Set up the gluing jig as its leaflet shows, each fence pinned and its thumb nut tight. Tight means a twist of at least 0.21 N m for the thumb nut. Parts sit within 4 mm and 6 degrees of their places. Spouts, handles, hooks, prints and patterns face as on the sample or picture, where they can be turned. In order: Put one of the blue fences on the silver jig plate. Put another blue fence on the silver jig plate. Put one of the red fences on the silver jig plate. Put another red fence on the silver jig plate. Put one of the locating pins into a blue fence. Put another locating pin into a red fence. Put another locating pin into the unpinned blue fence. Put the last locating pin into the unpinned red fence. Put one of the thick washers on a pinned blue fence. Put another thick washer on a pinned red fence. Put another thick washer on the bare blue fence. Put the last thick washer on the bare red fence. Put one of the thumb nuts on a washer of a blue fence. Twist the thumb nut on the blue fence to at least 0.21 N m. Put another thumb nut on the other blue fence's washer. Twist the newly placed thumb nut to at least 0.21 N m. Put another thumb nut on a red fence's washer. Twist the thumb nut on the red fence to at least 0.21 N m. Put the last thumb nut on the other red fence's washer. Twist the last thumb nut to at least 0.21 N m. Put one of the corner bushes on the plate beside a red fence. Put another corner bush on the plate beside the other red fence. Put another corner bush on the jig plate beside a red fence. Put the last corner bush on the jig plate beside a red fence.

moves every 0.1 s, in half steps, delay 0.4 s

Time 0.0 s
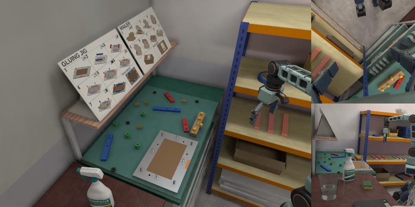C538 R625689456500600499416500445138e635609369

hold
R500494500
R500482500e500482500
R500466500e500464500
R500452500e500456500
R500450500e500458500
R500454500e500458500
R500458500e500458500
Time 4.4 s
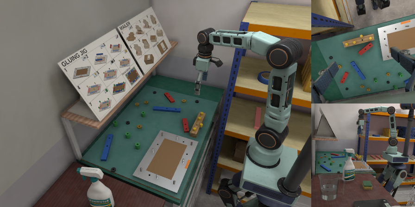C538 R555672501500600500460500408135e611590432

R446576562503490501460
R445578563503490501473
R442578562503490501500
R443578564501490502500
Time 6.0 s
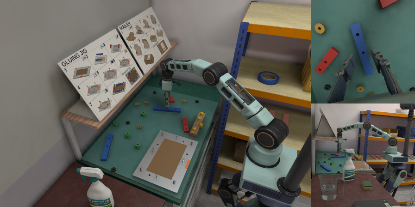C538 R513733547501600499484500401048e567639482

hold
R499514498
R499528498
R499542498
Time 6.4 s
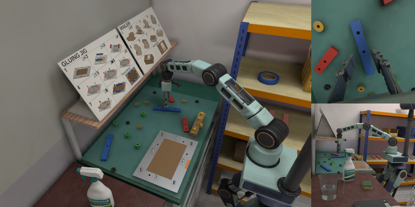C538 R512734548500600500484500401048e567641482

R499542498
R499536498
R500524500
R500512500
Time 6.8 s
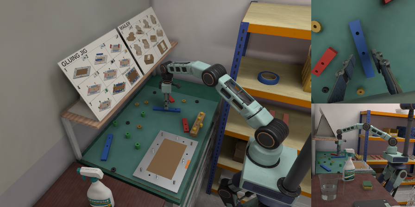C538 R512738548500600500484500401048e566642482

hold
hold
hold
R500500500500498500460
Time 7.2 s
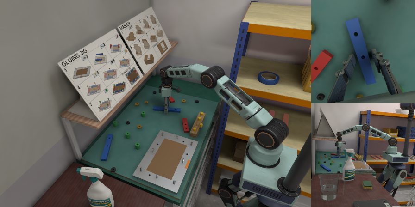C538 R512745547500600500484500401048e565645483

R500500500500498500460
R500500500500500500460
R500500500500500500462
hold
hold
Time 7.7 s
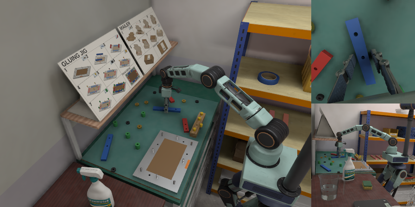C538 R512745547500600500485500401043e565645483

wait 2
R498482494500498500500
R495464485500494500500
R489454455500484500500
R483458425500472500500
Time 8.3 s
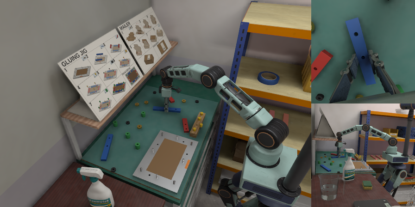C538 R512745547500600500485500401030e565645483

R476468406500462500500
R473476394499458498500
R474484389499458498500
R474486389499456498500
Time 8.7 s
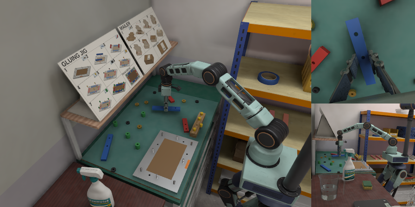C538 R511738541500600500493500400030e566639480

R473486387497456499500
R471486388498456501500
R472486390498456501500
R475486391499458498500
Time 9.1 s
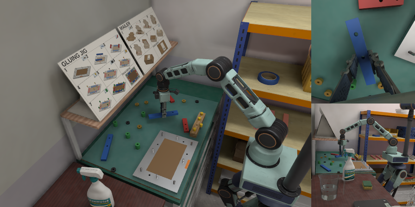C538 R505733517500600501524501403030e567625469

R474486389499456498500
R472486390500456500500
R471486388498456501500
R473488392498458501500
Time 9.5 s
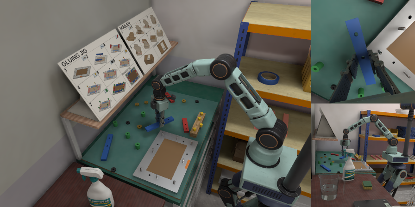C538 R499730493500600500555500417030e568617459

R477498401500462500500
R480506415500468500500
R486516443497478499500
R492522471497488499500
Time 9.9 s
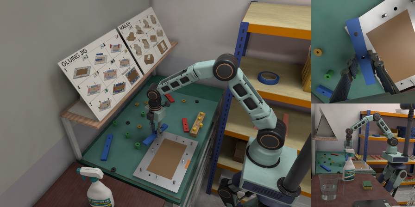C538 R494727469500600500579500439030e568613450

R495516489
hold
R500498500501500502500
hold
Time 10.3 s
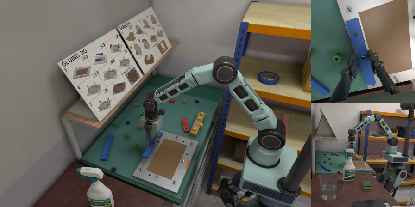C538 R490729453500600500590500457030e565612444

hold
R503506501
R504512500
R504516498
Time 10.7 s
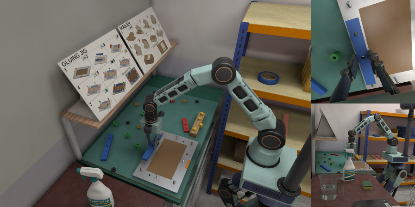C538 R490731452500600500591500458030e564613445

R502518499
R500526500
R500532500
R500530500
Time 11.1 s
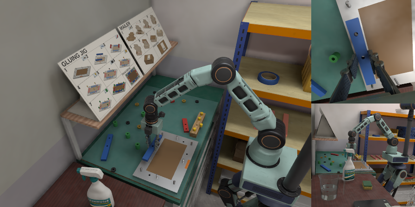C538 R490733452500600500591500458030e564614445

R500522500
hold
R500502500
hold
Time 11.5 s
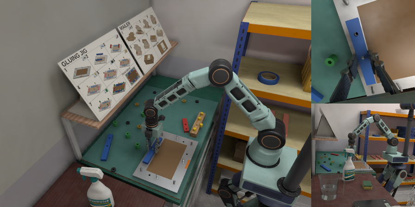C538 R490739452500600500591500458030e562616445

hold
R500502500500500500532
hold
hold
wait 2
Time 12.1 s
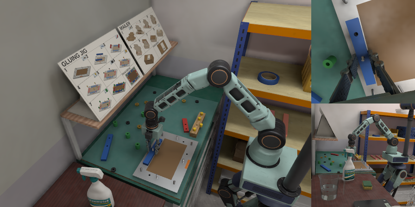C538 R490741452500600500591500458030e561617446

hold
hold
hold
R498480501500500500512
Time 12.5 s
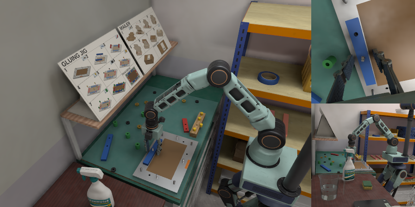C538 R490741452500600500591500458061e560617446

R497460503502498499500
R483450512513482494500
R466456521525466491500
R455472526531458491500
R453486531535454491500
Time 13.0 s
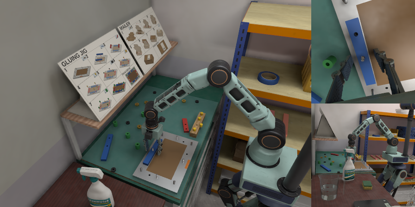C538 R490740452500600500591500458062e561616445

R451498532537452495500
R446502530539450500500
R433504527539450505500
R419506520537450506500
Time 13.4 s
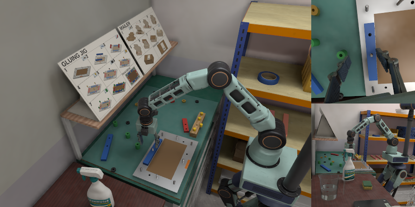C538 R484730456503599515598500478074e559617441

R403508512532454508500
R392508501524458509500
R388508492517466510500
R388508483512474508500
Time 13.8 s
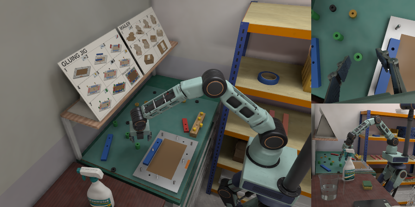C538 R472730463493591542599500515074e552622433

R394510481509478507500
R408512483507480506500
R432516488504486505500
R458518494502492506500
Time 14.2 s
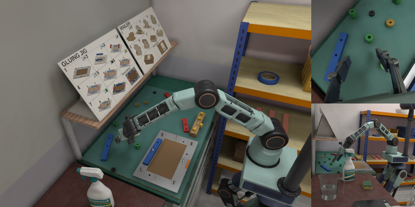C538 R450732464475581553590499544074e545632428

R481512497
hold
R500502500
hold
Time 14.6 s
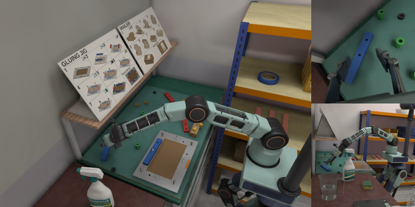C538 R430734460466577553583499556074e537648426

hold
hold
R495510504500498500500
R492522508
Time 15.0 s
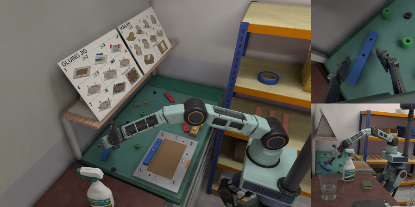C538 R428736460463577553582500557074e536650426

R490532511
R490532513
R492526512
R495518509
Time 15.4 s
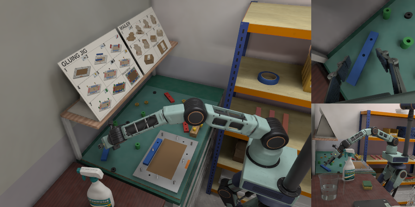C538 R428737460463576553582500558074e536651426

R497510503
hold
hold
hold
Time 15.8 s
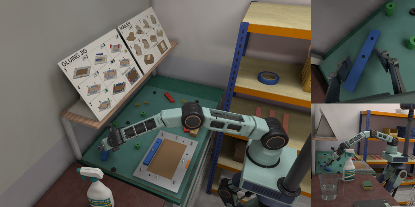C538 R426743463463577552582500558074e534657427

R500500500500500500460
R500500500500500500460
R500500500500500500460
R500500500500500500460
R502502499499500498460
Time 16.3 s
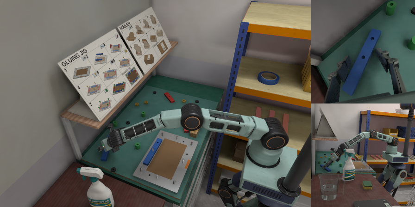C538 R425744463463577552582500558074e533658427

R500510500499498498490
R500516500499498498462
hold
hold
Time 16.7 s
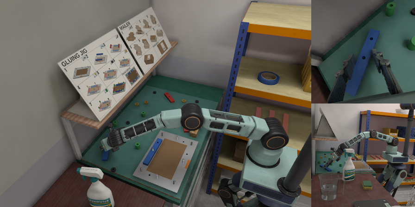C538 R425743463462576553582500558045e533658427

hold
hold
hold
R500518500497498499507
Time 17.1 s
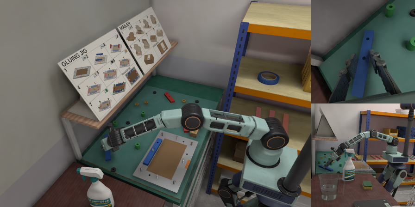C538 R425743463463576553582500558036e533658427

hold
hold
hold
hold
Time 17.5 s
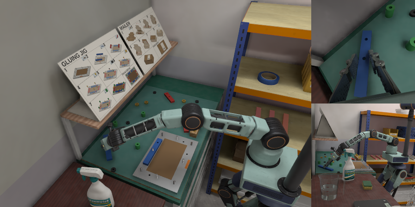C538 R425742463463576553582500557032e534658427

hold
R500498500500500500490
R500498500500500500490
R500500500500500500461
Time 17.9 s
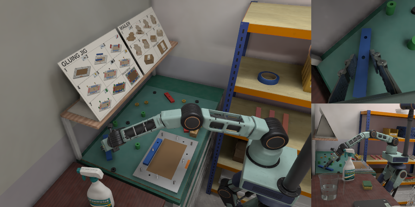C538 R425745463463577552581500558040e533658427

hold
hold
hold
hold
hold
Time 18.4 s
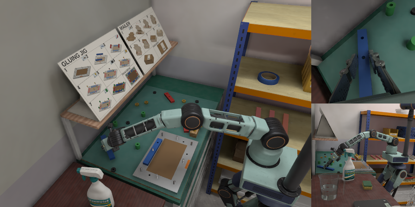C538 R425744463463577552582500558032e534658427

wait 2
R507486491
R521468482500504500500
R547452473500512500500
R575454467500520500500
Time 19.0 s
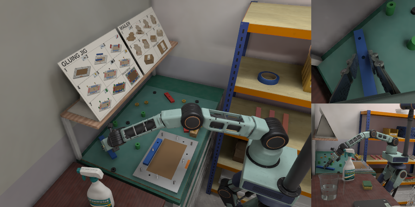C538 R425744463463577552582500558030e534658427

R594464466500526500500
R604472468499530498500
R611478469501534497500
R613480468501534497500
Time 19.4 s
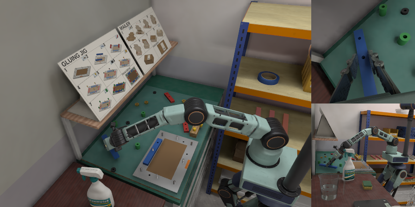C538 R433738459465577554585501553030e536649425

R613482468499534498500
R615482468499536498500
R613482468499536498500
R611484469499534498500
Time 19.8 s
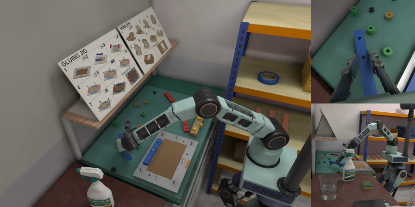C538 R455732452478576561594501534030e544632417

R611482469499534498500
R611482469499534498500
R611482469501534497500
R611484469501534497500
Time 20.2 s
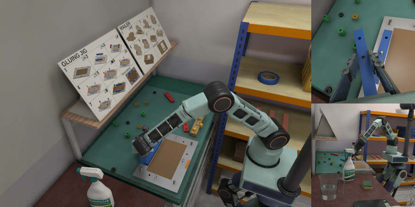C538 R480728445493577564600501510030e553621411

R605488472499534498500
R602496473499532498500
R590510476499528498500
R574522479499524498500
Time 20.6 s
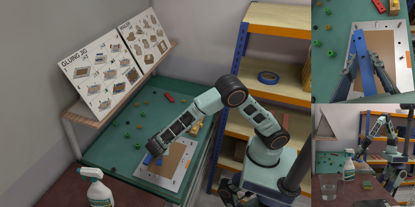C538 R504724439509576564599501485030e562613408

R546530486499516498500
R523530492
R507520497
R502506499500502500500
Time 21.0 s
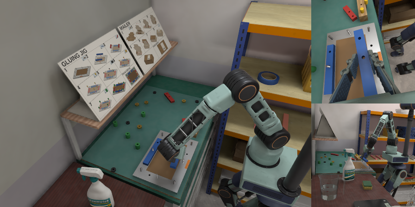C538 R525724434522577560593501464030e569607407

R500500500
hold
hold
R500506500
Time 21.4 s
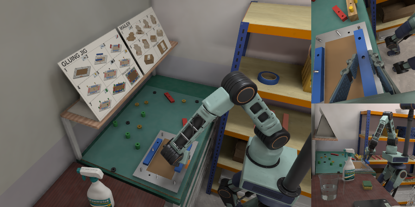C538 R530729432526577559592500460030e567609406

R498512501
R498516501
R500520500500498500500
R500526500
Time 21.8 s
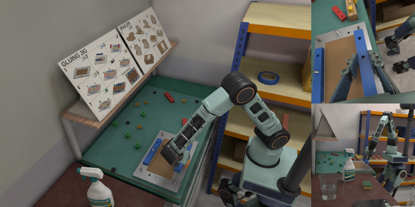C538 R530730433526577559591500459030e567609406

R499532498
R499528498
R500520500
R500510500
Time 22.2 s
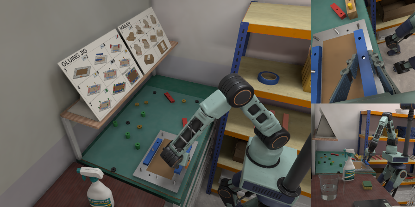C538 R530734433526577559591500460030e565610406

hold
hold
R500500500500500500518
hold
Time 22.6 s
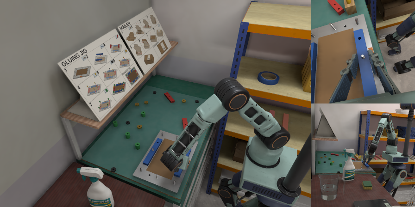C538 R530739433526576559592500460030e561614405

hold
hold
hold
hold
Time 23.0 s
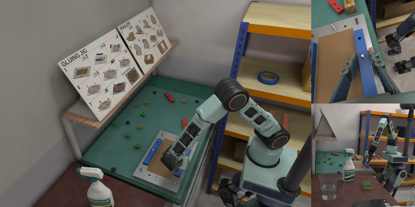C538 R529739433526576559592500460036e561614405

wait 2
R500482500
R502464504498504501500
R502464521494522502500
R502474540491540504500
R502486554490550507500
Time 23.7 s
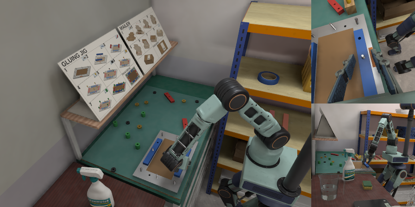C538 R529739433526576559592500460048e561614405

R503494557489554509500
R507500560490558511500
R506502563490560513500
R507502562490562513500
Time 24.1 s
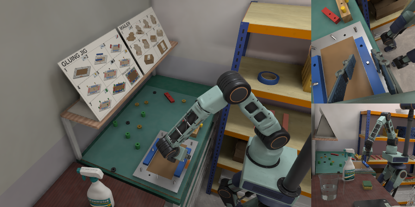C538 R530732438535580549581500442048e564610410

R507500562493562514500
R509500566496562515500
R511502565496564517500
R512502567499566518500
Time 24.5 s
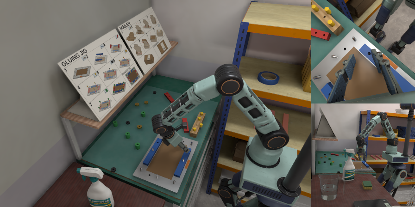C538 R531732451544586525549500413048e563610422

R513500571502570519500e519494540
R514500572506574519500
R516502576509580520500
R516502576511582519500
